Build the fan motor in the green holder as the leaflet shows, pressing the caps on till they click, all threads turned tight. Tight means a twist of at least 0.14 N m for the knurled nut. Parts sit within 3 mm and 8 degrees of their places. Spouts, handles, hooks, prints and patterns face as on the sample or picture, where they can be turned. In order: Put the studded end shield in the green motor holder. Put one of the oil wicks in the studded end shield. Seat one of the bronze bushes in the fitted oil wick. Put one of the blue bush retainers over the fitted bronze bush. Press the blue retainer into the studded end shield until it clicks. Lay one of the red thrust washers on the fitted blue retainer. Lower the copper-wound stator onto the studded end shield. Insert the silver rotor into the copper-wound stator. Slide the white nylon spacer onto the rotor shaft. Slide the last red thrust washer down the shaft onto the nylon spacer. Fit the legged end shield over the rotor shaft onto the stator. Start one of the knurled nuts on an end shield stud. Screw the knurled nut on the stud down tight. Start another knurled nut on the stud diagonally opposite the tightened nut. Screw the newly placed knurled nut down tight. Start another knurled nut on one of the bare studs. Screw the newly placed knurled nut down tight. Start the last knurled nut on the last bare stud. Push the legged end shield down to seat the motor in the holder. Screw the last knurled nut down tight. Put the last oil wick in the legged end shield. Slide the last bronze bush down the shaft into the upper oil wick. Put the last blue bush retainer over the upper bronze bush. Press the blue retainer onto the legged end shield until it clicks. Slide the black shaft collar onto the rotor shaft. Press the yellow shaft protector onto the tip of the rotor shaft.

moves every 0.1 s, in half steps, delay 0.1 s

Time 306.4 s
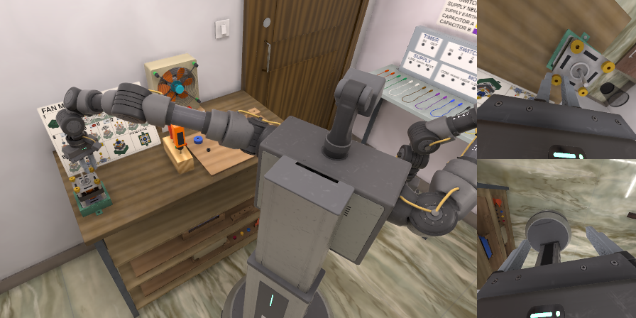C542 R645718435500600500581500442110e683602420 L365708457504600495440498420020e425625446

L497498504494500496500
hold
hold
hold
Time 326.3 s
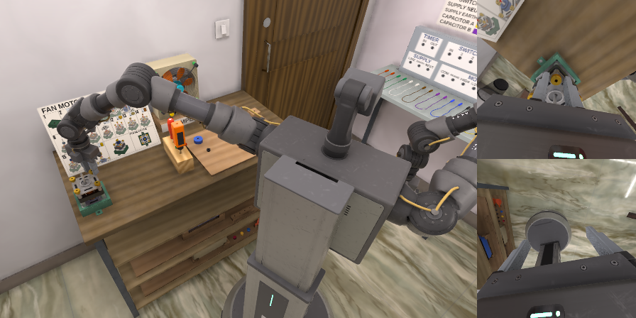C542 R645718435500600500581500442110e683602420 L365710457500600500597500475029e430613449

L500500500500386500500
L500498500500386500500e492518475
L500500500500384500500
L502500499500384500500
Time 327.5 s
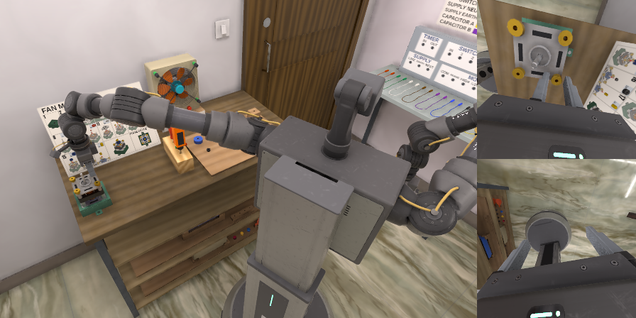C542 R645718435500600500581500442110e683602420 L365710457500600500431500572029e425627438

L500500500500386500500e497512499
L500500500500386500500e499500503
L501500497500384500500e497502504
L500500500502386499500e500502500
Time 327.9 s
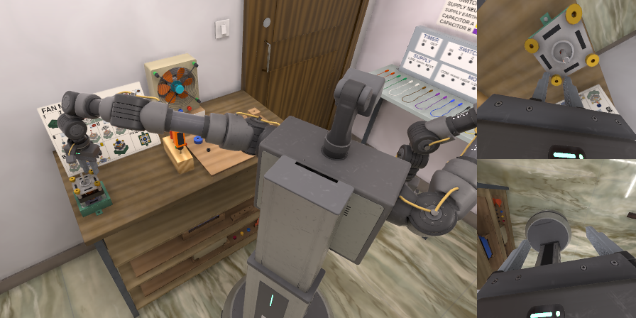C542 R645718435500600500581500442110e683602420 L365710457500600500400500498029e424628438

L500500500502392499481e500502500
L500498500500428500500
L500498500500468500500
hold
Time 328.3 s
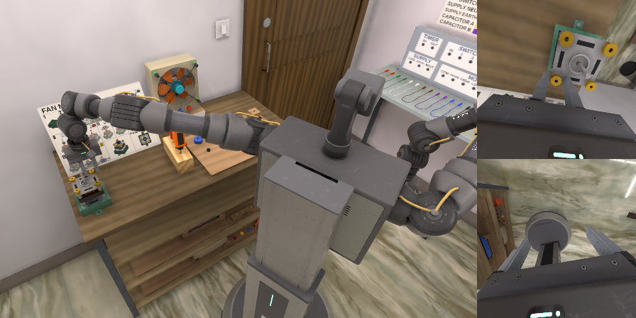C542 R645718435500600500581500442110e683602420 L365710457500600500419500442028e424629438

hold
hold
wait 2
L500500500500544500500
L500500500500586500500
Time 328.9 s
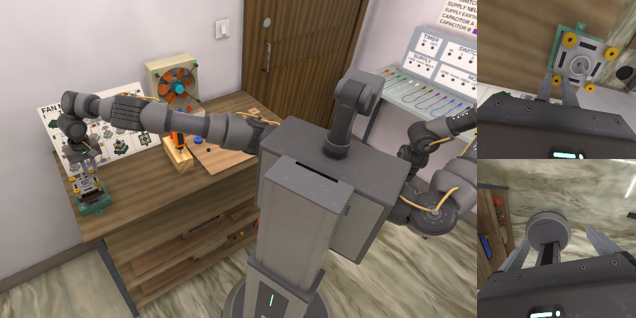C542 R645718435500600500581500442110e683602420 L365710457500600500415500448020e424628438

L500500500500606500500
L500500500498608501500
L500500500498608501500
L500500500500608500500
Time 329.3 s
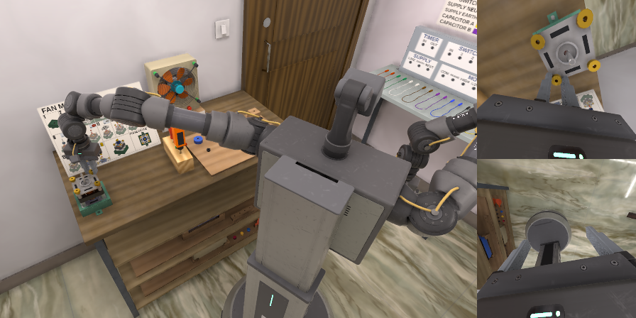C542 R645718435500600500581500442110e683602420 L365710457500600500402500522020e426623439

L500500500500608500500
L502500499498608501500
L502500499498608501500
L502500499500610500500
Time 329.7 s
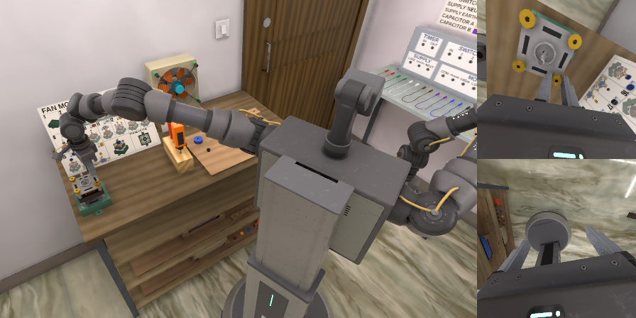C542 R645718435500600500581500442110e683602420 L365710457500600500446500584020e428618442

L502500499500608500500
L502500499500608500500
L501500497500608500500
L499500498498608501500
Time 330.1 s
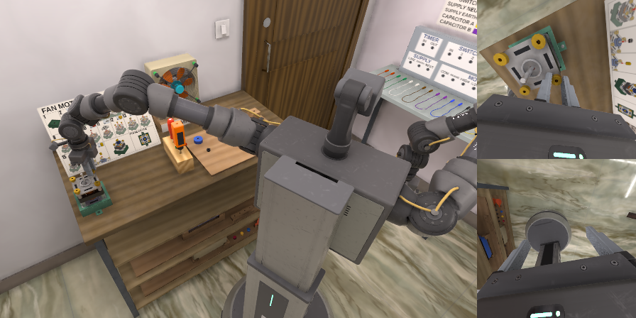C542 R645718435500600500581500442110e683602420 L365710457500600500521500598020e429615445

L499500498498606501500
L500500500500608500500
L499500498500608500500
L499500498498608501500
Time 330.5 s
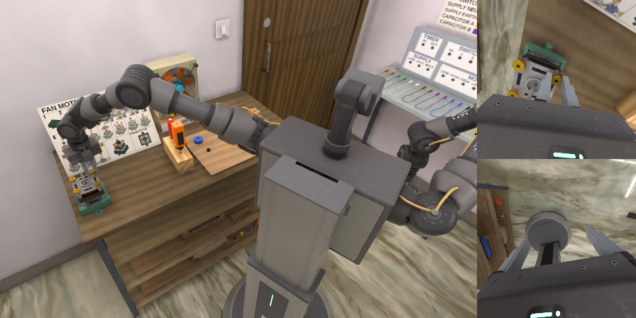C542 R645718435500600500581500442110e683602420 L365710457500600500578500563020e430613448

L499500498498608501500
L499500498500600500510e501500506
L499500498500564500509
L499500498500526500500
